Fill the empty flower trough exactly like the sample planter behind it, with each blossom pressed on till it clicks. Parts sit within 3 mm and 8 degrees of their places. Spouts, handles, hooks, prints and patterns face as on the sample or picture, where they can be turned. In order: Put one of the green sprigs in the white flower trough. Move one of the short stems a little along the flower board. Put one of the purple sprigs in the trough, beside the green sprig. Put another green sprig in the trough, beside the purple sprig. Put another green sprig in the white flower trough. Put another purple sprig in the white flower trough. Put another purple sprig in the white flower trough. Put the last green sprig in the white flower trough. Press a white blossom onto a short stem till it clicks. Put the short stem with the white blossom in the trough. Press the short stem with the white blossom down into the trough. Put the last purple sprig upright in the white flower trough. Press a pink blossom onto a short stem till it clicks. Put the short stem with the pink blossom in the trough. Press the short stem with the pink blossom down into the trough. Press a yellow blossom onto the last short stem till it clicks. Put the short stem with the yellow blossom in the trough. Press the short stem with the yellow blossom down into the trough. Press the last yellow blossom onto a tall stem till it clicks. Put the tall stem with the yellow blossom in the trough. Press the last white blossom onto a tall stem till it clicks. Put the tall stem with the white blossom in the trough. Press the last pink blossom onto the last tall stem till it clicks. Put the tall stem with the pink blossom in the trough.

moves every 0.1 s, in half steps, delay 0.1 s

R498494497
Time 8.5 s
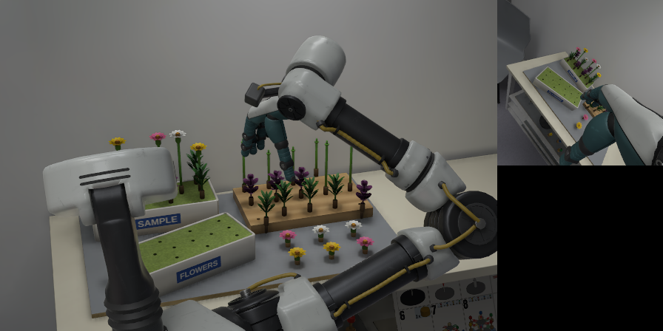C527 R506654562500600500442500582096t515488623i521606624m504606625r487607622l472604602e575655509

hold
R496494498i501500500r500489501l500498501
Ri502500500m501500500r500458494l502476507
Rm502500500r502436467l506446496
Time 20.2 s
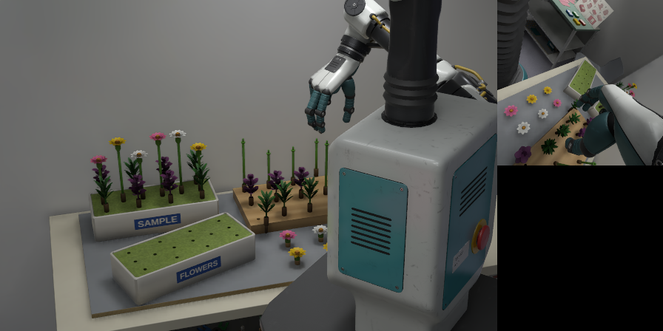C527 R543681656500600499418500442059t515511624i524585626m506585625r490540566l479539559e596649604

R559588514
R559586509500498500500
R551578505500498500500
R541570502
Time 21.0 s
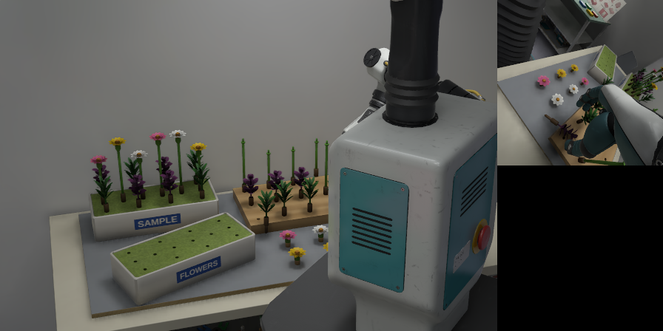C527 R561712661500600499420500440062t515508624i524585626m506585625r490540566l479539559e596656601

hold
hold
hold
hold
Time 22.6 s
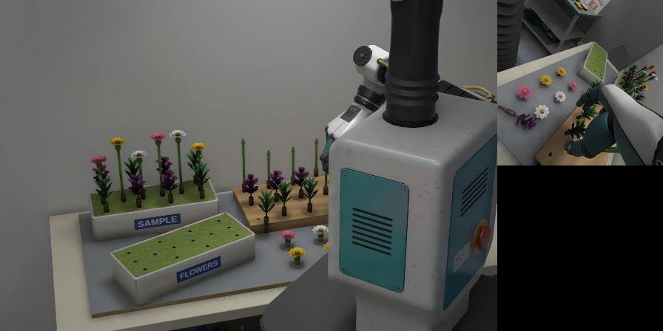C527 R548707656501600500413500450062t515508624i524585626m506585625r490540566l479539559e601655600

R395490468501530502500
R395490468501530502500
R396490467500530500500
R398492468500528500500
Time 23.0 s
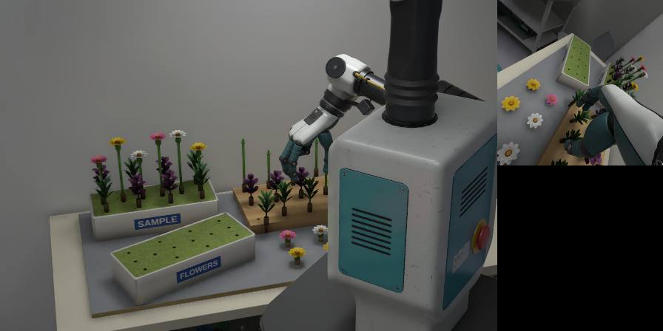C527 R527706650501600500405500469062t515508624i524585626m506585625r490540566l479539559e598662598

R404494471501524502500
R419498475501518502500
R439506480500514500500
R465516489500510500500
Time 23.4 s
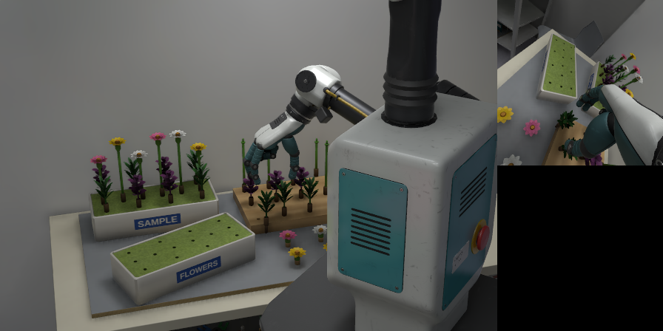C527 R508705645500600500401500485062t515508624i524585626m506585625r490540566l479539559e585673594

R485522493
hold
R502504496
hold
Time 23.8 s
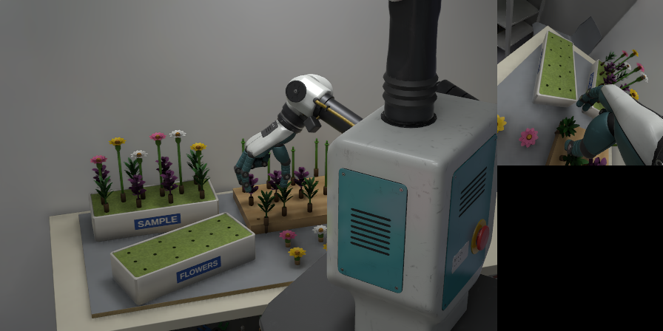C527 R505709644500600499401500488062t515508624i524585626m506585625r490540566l479539559e580677592

hold
hold
R499516498t500505500i500496500m500495500
R500534500500502500500
R500538500t500505500i500496500m500495500
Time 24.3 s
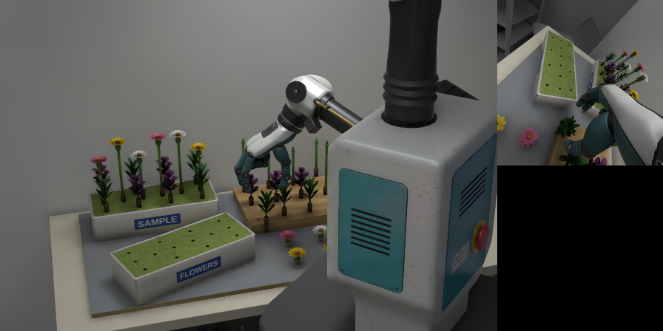C527 R505710645500600500401500488061t515509624i524584626m506584625r490540566l479539559e580678591

R500528500t500504500i500495500m500495500
R500514497t500504500i500495500m500495500
Rt500504500i500495500m500495500
Rt500504500i500494500m500495500
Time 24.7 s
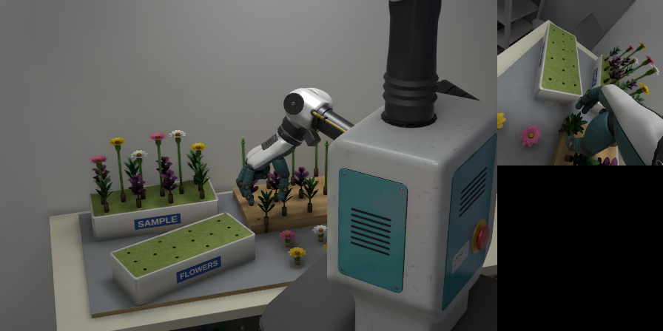C527 R505717645500600499401500489048t515515624i524578626m506577625r490540566l479539559e579680590

Rt500504500i500494500m500495500
Rt500504500i500494500m500495500
Rt500504500i500494500m500495500
Rt500504500i500494500m500495500
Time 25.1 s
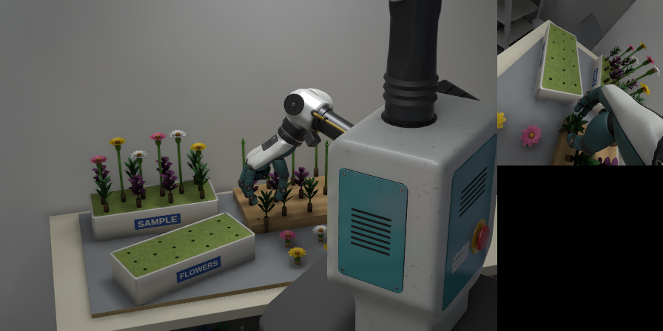C527 R505717645500600499401500489037t515519624i524571626m506571625r490540566l479539559e579680590

R500496500t500499500i500499500m500495500
Rm500495500
Rt500505499i500496499m500499499
Rt500511499i500494499m500498499r500501498l500501499
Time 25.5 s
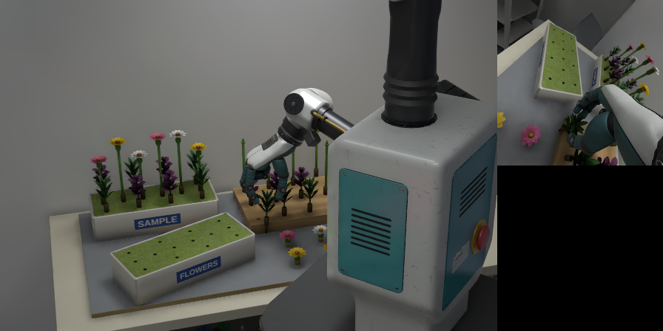C527 R505717645500600499401500489034t515518625i524569626m506566626r490540566l479539559e579680590

Rm500499499r500500497l501500497
Rt501510499i499494499m500497499r500500497l501500497
Rt501510498m500496498r500500497l501500497
Ri499493498r500500497
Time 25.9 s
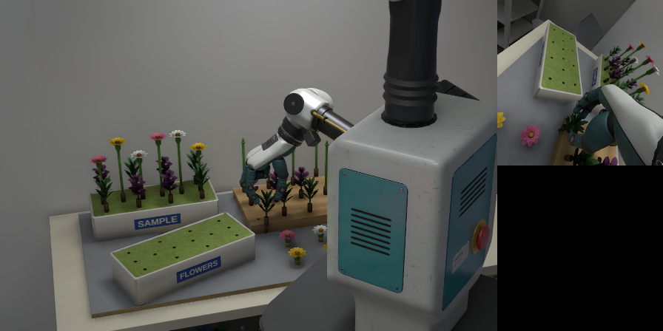C527 R505717645500600499401500489031t515521625i524567626m506567625r490540564l479539557e579680590

R500486497t501510498r500500497l500500498
R500468497r500500497l500500498
R498444497l500500498
R496428495t502511498r500501497l500501498
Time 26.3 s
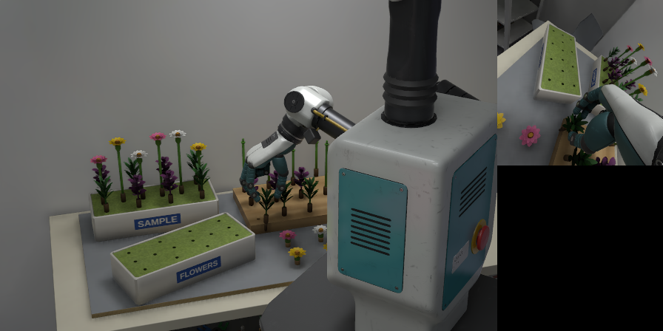C527 R505715645500600499401500489029t515522624i524566625m506566624r490540560l479539554e579679590

R485426489
R467438479r500501498l500501499
R441456464r500501499l500501499
R419470453i499494499r500501499
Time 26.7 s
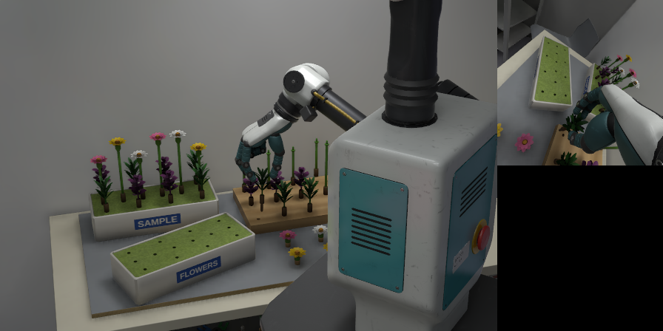C527 R502702643500600500401500489028t515523624i524566625m506566624r490541558l479540552e577676593

R403480445t501512497i499492498m500495499l500501499
R396484442
R395486441r499501499
R397488441t501512498m500495499
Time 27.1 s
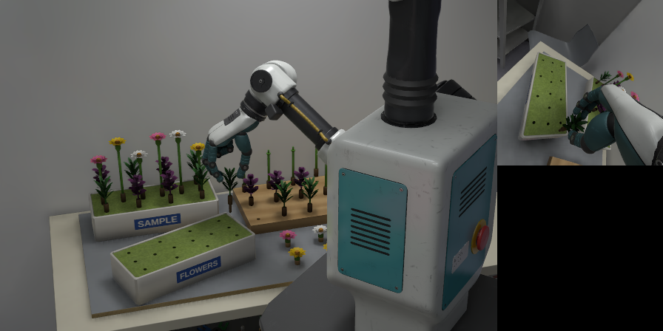C527 R483697633500600499401500489027t515523624i524566625m506565625r490541557l478541551e556682586

R400488442r500501499
R401488443t501513497r500501499
R409492447
R425498456
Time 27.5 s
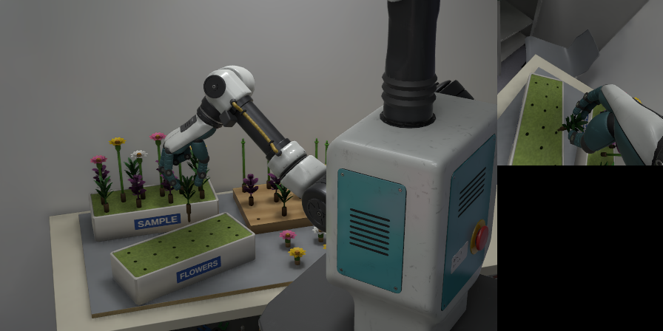C527 R462695622500600499401500489026t515524624i524565625m507565625r490542556l478542551e534681575

R449508468
R471518481
R491520491
R499510496
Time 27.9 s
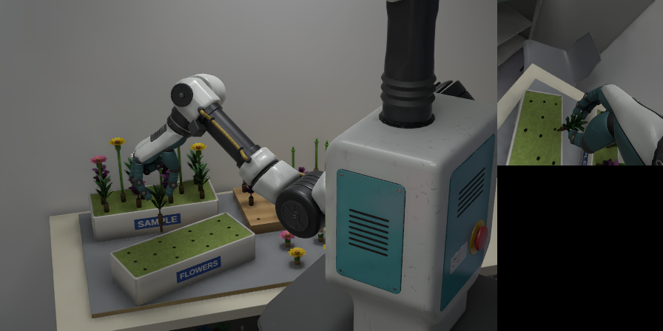C527 R450697616500600499401500489026t515524624i524565625m507565625r490543556l478542551e524679569

hold
hold
R498504497
R496512495
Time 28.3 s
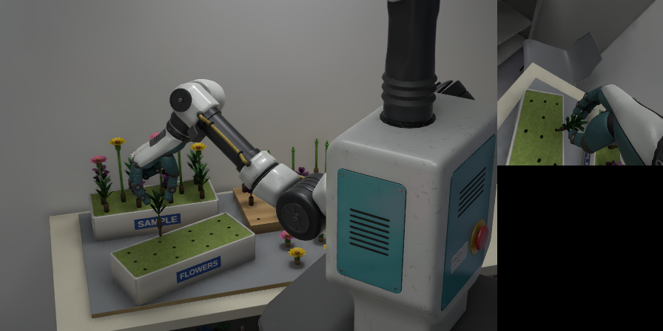C527 R450699615500600499401500489026t515524624i524565625m507565625r490543556l478542551e524680568

R498518494
R499516496
R500508497
hold
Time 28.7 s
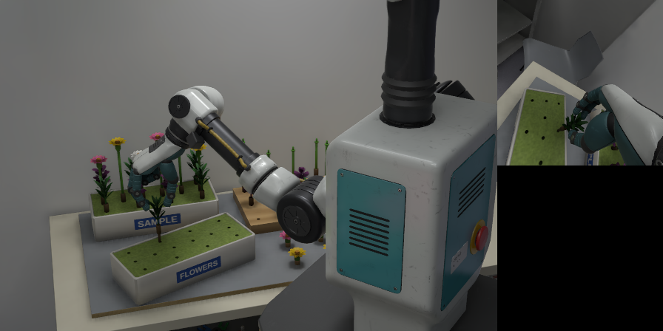C527 R450703615500600499401500489026t515524624i524565625m507565625r490543556l478542551e525681567

Rt502512498i498492498m499495498
hold
hold
R502512499t502518495i499490497m500493497
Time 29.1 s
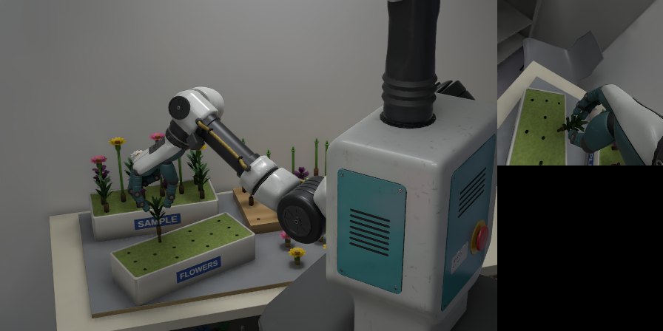C527 R450703615500600499401500489026t516524624i523565625m506564625r490543556l478542551e525681567

R503524500t502519495i499489497
R503532500t502520495i499488497m500492497
R503530500
R502522499
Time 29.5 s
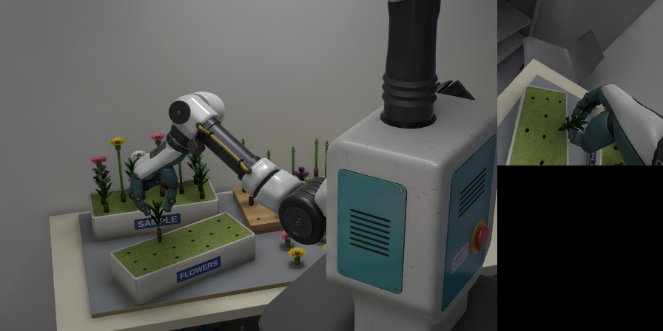C527 R450706615500600500401500489024t516525624i524565625m506564624r490543556l478542551e526681567

hold
hold
R502502499t501510498i499494499m500496499
R502498499t500499500i500500501m500499500
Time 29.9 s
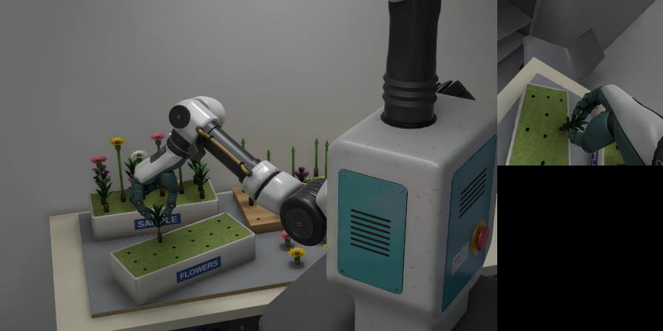C527 R450708616500600500401500489024t516525624i524564625m506563624r490543556l478542551e526682567

Rt500498500i500502500m500502500
R502498496t500496500i500504500m500504500
Rt500491500i500513499m500513500r500499502l500499501
Rt500488500i500516499m500516500r500497503l501497503
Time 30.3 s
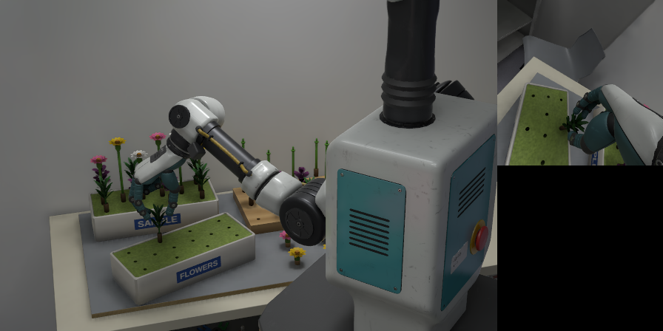C527 R450708616500600499401500489031t516521624i524568626m506567625r490543556l478542551e526682567

Rt499493500i500510499m500511500r500498506l501498505
Rt499499500m500504500r500499504
Ri500499500r500500503l500500502
R500486497t500508500i500488500m500489500r500500505l500500504
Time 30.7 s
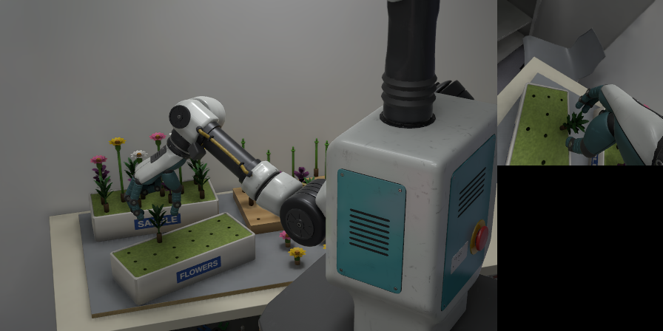C527 R450708616500600499401500489051t515513624i524580625m506580625r490540561l479539556e526682567

R500468497t500512500m500489500
R504454502501504502500t500503500i499500500m499500500
R511452509501508502500t500509499i499499500m500499500r500501500l501500500
R528462524501516502500t501515497i499494499m500494498r500500497l501500497
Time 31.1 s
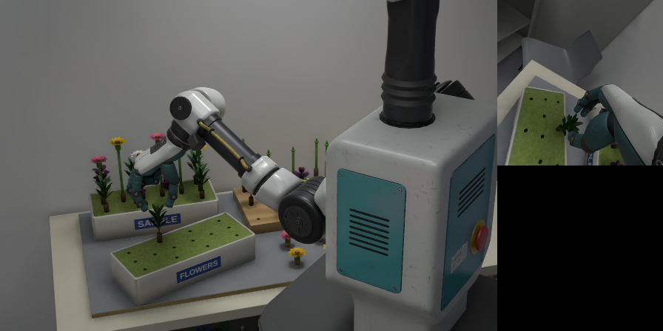C527 R450702616499600500400499491037t515521624i524573625m506573625r490540566l478539559e525681567

R545474541501524502500t502521495i499489498m500489497r500500497
R560488555501530502500t500497500i500501500m500500501r500499501l500500501
R568492562502534503500t500499501i500499501m500499501r500500501l500500502
R569496564502538503500t499489503i501502501m500502502r500500502
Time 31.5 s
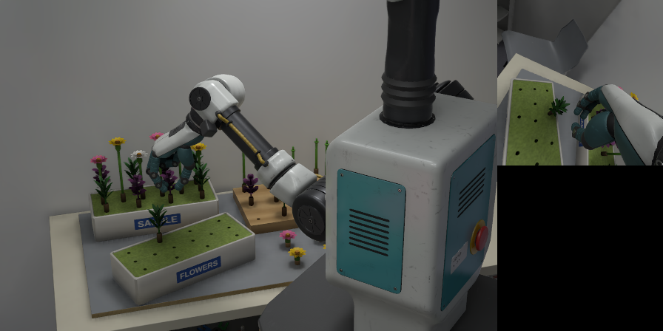C527 R460698626498600501400498508019t516533622i523567624m506567624r490540564l479539558e532683572

R566496560501540504500r500500501l500500501
R563496558501540504500
R557498555502538503500r500500501
R556498553502538503500
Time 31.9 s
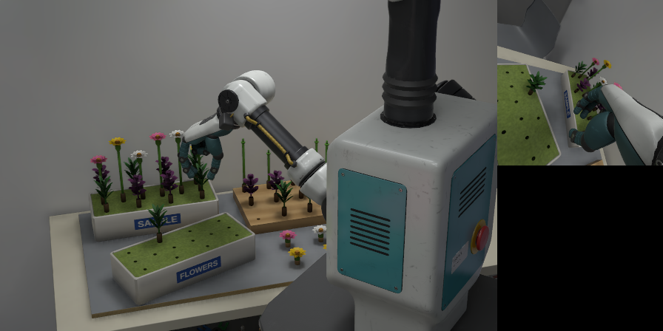C527 R473698639495600502407495535026t515526624i524567625m506567625r490540566l479539559e545685578

R558498552502540503500
R557498550502540503500
R554498550502540503500
R554498550502540503500
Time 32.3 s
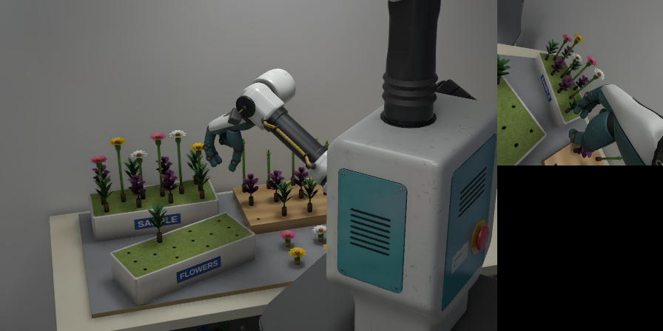C527 R485698650494600505420492560026t515526624i524567625m506567625r490540566l479539559e555686581

R554498550502540503500
R553496548502540503500
R553496548502538503500
R553498548502538503500
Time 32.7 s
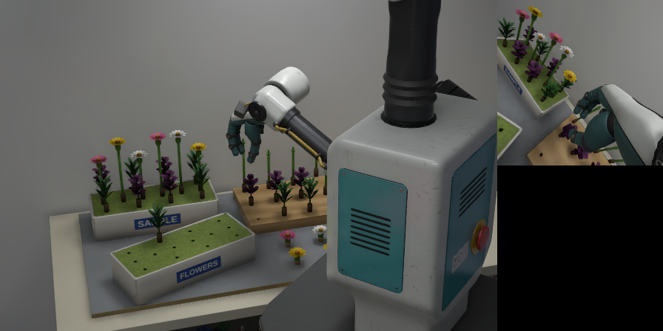C527 R496698661493599508440490580026t515526624i524567625m506567625r490540566l479539559e562685584

R554498550502540503500
R554496550502540503500
R555496551502540503500
R558496552504540502500
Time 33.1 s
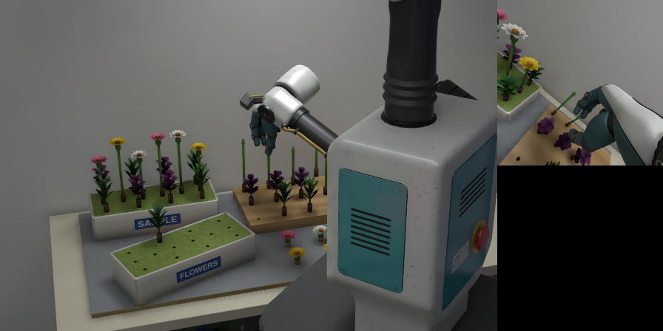C527 R507699672493599510465488593026t515526624i524567625m506567625r490540566l479539559e567683586

R558498552504540502500
R559498554502538503500
R561498557504538505500
R565498562504540505500
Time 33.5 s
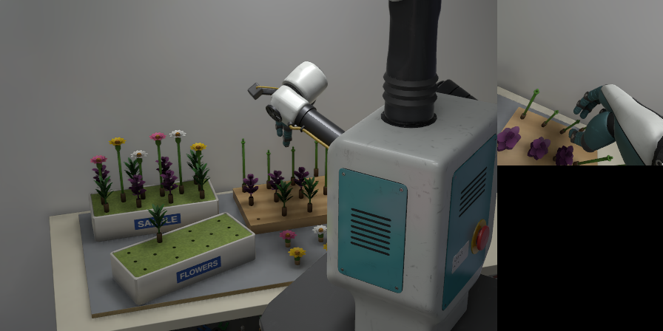C527 R519699683494599514492486599026t515526624i524567625m506567625r490540566l479539559e569680589

R566500563502540503500
R564502560501536502500
R559504554501528502500
R547512540503522500500
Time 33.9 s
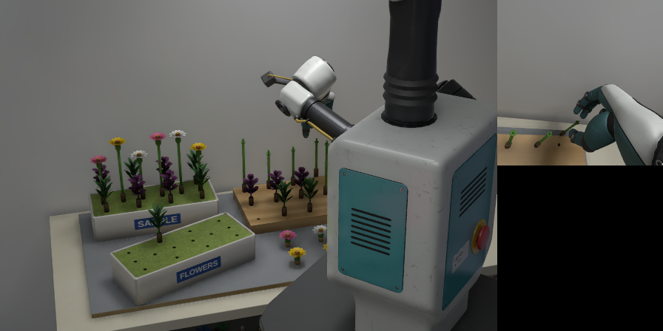C527 R532700697495599516519485597026t515526624i524567625m506567625r490540566l479539559e567675594

R527520523503516500500
R509518506503510500500
hold
hold
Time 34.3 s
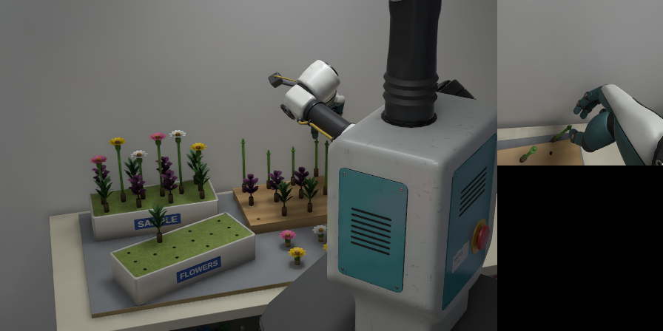C527 R537704702496598518529484594026t515526624i524567625m506567625r490540566l479539559e564672596

hold
hold
R500512497
R500530497
R500542497
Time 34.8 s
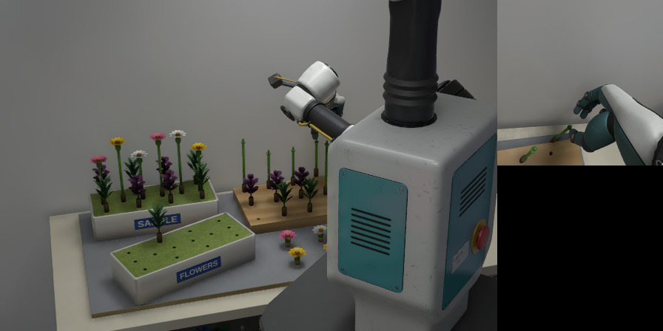C527 R537705702496598518529484594026t515526624i524567625m506567625r490540566l479539559e564673596

R502542499
R500534497
R500524497
R500510497
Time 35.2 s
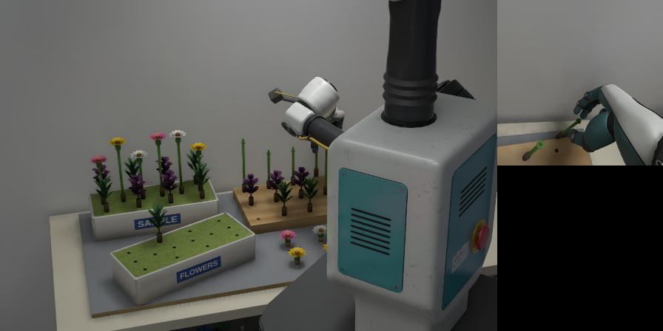C527 R537714702496598518529484595026t515526624i524567625m506567625r490540566l479539559e562674594

hold
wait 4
R502494496
hold
hold
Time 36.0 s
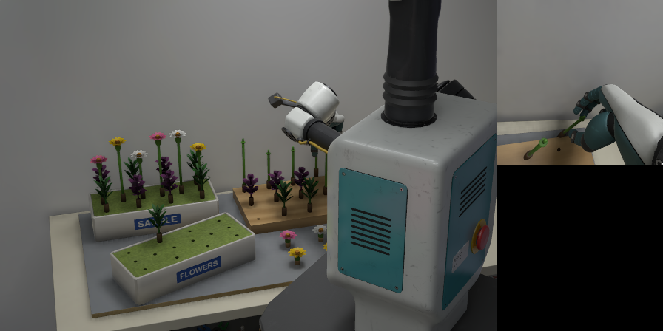C527 R537716702496598518529484594026t515526624i524567625m506567625r490540566l479539559e562674594

hold
Rt500504500i500497500m500495500
hold
Rt500504500i500496500m500495500
Rt500504500i500496500m500495500
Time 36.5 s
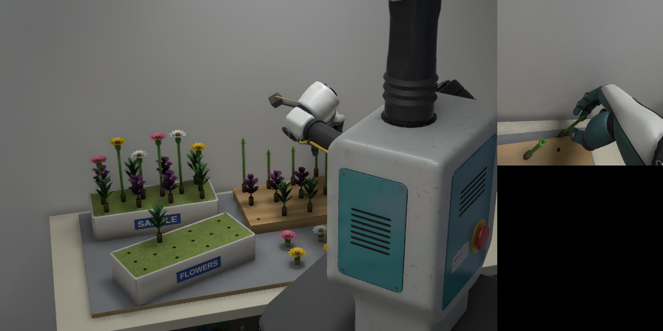C527 R537716702496598518529484594020t515529624i524565625m506563625r490540566l479539559e562674594

Rm500495500
Rt500503500i500496500m500495500
Rt500504500i500496500m500495500
Ri500496500m500495500
